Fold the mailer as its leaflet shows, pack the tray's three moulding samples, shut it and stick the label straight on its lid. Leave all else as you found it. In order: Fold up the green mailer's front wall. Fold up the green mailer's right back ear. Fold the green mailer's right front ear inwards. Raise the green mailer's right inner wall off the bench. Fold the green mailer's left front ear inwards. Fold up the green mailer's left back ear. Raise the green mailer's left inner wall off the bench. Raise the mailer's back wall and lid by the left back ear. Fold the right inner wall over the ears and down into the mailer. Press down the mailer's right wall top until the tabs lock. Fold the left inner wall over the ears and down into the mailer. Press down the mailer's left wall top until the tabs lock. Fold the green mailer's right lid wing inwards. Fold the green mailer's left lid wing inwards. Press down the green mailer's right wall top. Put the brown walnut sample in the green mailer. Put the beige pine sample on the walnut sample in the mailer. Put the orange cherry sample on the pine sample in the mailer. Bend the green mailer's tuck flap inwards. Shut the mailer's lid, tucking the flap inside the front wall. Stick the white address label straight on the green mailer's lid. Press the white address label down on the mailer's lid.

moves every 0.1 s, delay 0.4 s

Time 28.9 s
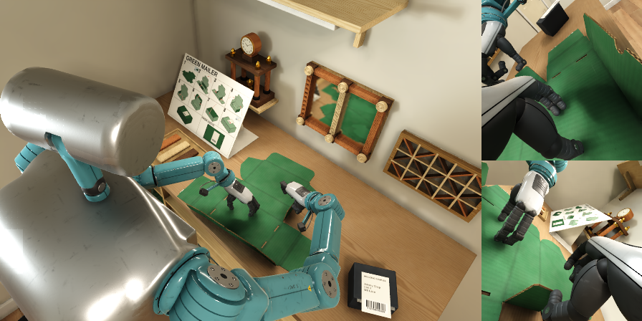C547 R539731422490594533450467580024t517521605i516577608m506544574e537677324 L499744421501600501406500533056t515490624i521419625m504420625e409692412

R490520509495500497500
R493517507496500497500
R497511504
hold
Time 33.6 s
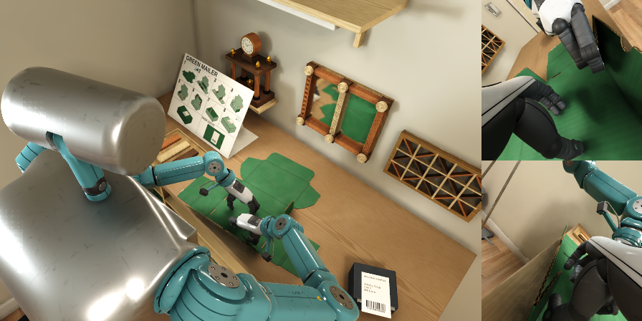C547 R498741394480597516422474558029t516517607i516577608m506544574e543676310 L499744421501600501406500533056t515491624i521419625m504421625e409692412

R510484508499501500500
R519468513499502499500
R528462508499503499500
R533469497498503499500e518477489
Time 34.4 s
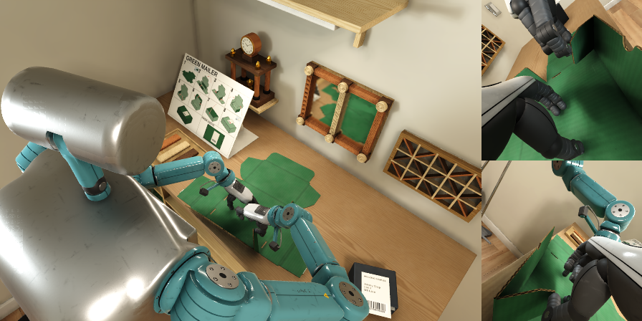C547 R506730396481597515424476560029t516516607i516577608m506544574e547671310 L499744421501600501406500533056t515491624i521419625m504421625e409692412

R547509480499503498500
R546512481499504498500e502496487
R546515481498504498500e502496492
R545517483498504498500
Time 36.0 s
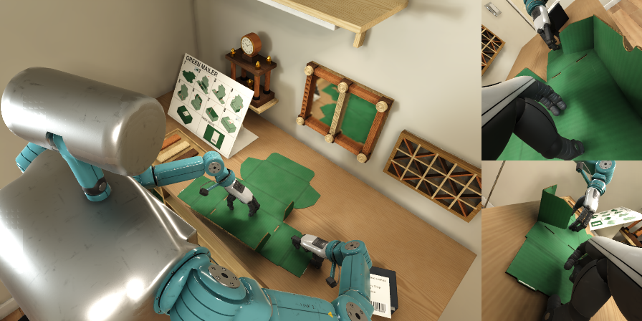C547 R549748379485598516433478571031t515514608i516577608m506544574e547672302 L499744421500600501406500533056t515491624i521420625m504421625e409692412

R485483512t501504498
R482485513t501505498
R485492511
R489500508t500505498
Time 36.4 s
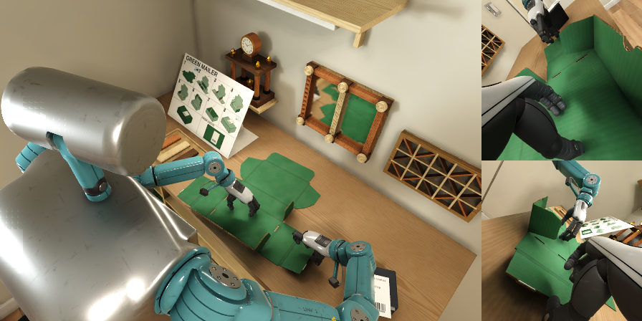C547 R548741380481596521435472570032t516514608i516577608m506544574e548670299 L499744421500600501406500533056t515491624i521420625m504421625e409692412

Rt500503499
hold
Rt499500500
Rt499499500
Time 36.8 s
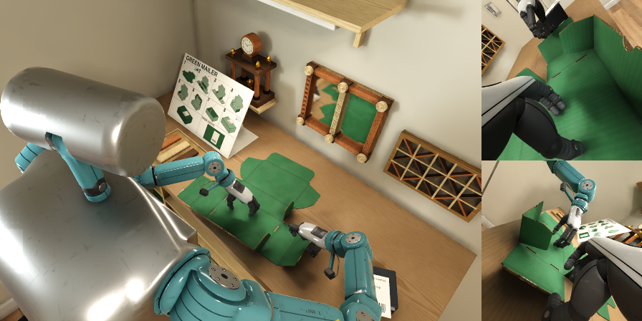C547 R545734383481596521435472570028t517517606i516577608m506544574e550668297 L499744421501600501406500533056t515491624i521420625m504421625e409692412

R496507503
R505509496t499498501
R514513489
R516520488
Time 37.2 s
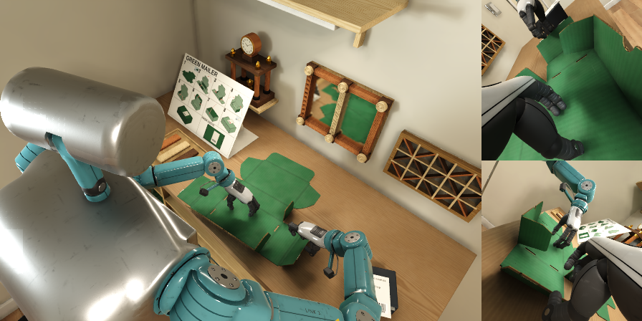C547 R544734383481596521435472570027t517519606i516577608m506544574e550668297 L499744421501600501406500533056t515491624i521420625m504421625e409692412

R514524490t500499500
R505525496
R498521503
R489511511502500502500
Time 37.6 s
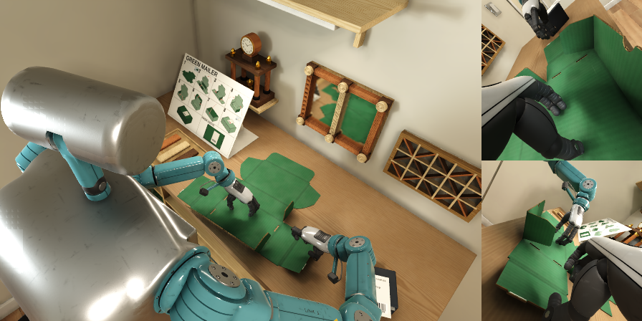C547 R548738380480596521434471570029t516517607i516577608m506544574e550669297 L499744421500600500406500533056t515491624i521419625m504421625e409692412

R481503516505500505500
R477499518506500506500e494507504
R478496517505500505500e496505503
R482488514504500504500e500501497
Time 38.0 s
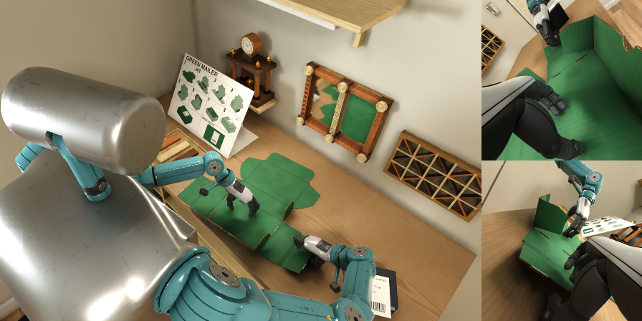C547 R549747379479595522435470569029t516516607i516577608m506544574e546673301 L499744421501600501406500533056t515491624i521419625m504421625e409692412

R483481512e504496493
R481478511497499498500
R481474509492500493500t501500500
R475475510489500490500
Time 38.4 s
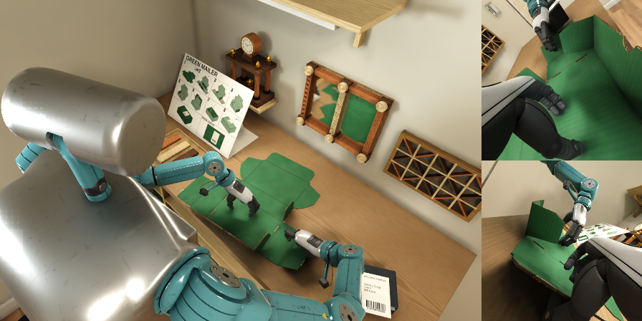C547 R541745385473592529437460567029t515516607i516577608m506544574e544676303 L499744421500600501406500533056t515491624i521420625m504421625e409692412

R470478512487500488500
R467483515486500487500t501501500
R469488515487500488500
R480493510492501493500
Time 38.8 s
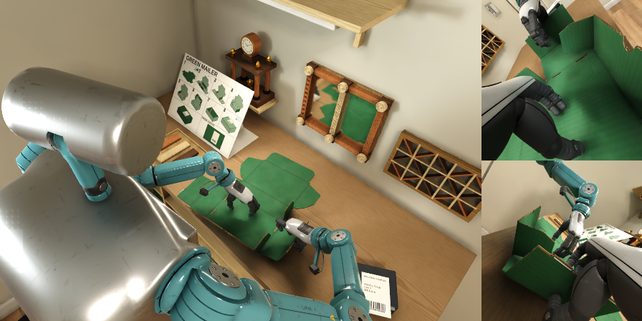C547 R534735389479595523435468569030t515516607i516577608m506544574e548671300 L499744421501600501406500533056t515491624i521420625m504421625e409692412

hold
R500500501499500500500
R501501501m500499500
hold
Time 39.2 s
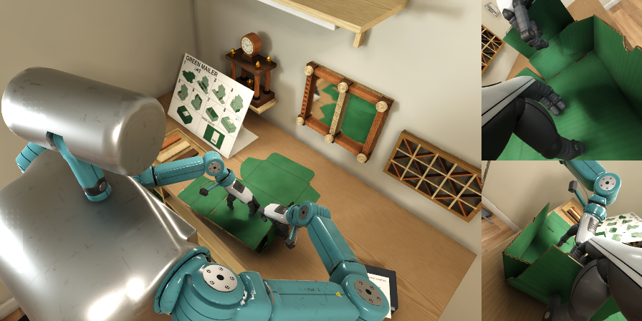C547 R521729394496600505431493572030t516516607i516577608m506544574e553661308 L499744421501600501406500533056t515491624i521420625m504421625e409692412

R500491502501502501500 Lt500498500
R498473504501504501500t501501499e507485497 Lt500499500i500497500m500496500
R497461510502505501500e508480500 Lt500501500i500496500m500494500
R495461516502505502500 Li500495501
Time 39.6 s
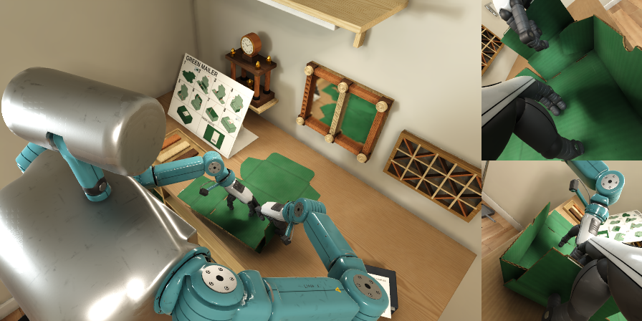C547 R521728394497600504432495573029t516516607i516577608m506544574e553660310 L499744421501600501406500533056t515491624i521420625m504421625e409692412

R496472516501505502500t499500500 Li500494501m500495501
R498487510 Lm500496501
Rt499499500 L495501499499498500500i501492501m500497501
L494479499499494498500t500502501i501491501m500497501
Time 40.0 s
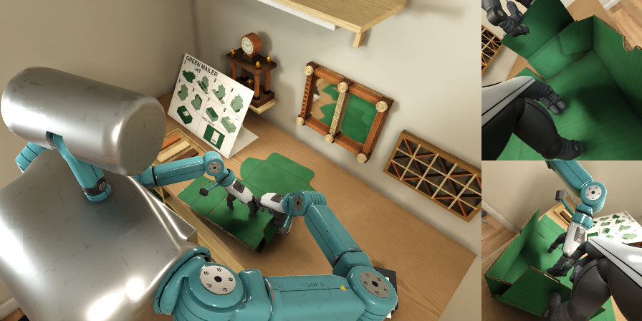C547 R520717396496600506436492576028t517517607i516577608m506543574e555656309 L499745421500600501406500533057t515491624i521419625m504418625e409692412

R501500500 L495457500499490496500i501494500
L494446502500489495500i500501499m500501500
L484452502499489495500t500499500i500503500
L469464504499490495500i500503500
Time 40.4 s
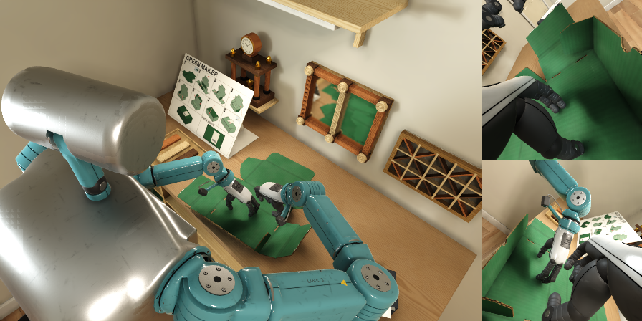C547 R519712400495600507439491578028t516517607i516577608m506543574e556653311 L497744421501600499405501531063t515492624i521414626m504413626e408692411

L455477505499490496500
L447487504499489496500
L457494503499492497500e454501488
L478499502
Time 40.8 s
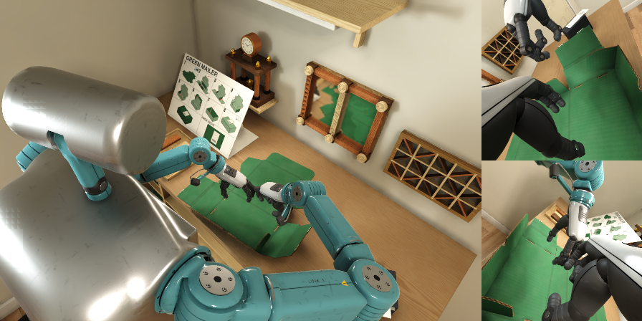C547 R519711400494600507438491578029t516516607i516577608m506543574e556653311 L493723421509600499402508516064t515492625i521413626m504414626e400693413

L495501501499499500500
L501501500
hold
hold
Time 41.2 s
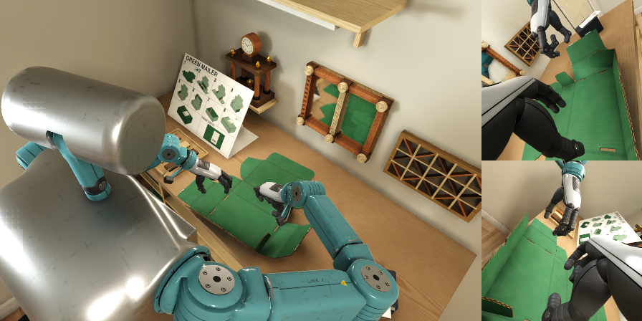C547 R518711400495600507438491578029t516516607i516577608m506543574e556653311 L475718423514599500401514503063t515492625i521414626m504414626e379694410

hold
hold
R499500499
L500500500
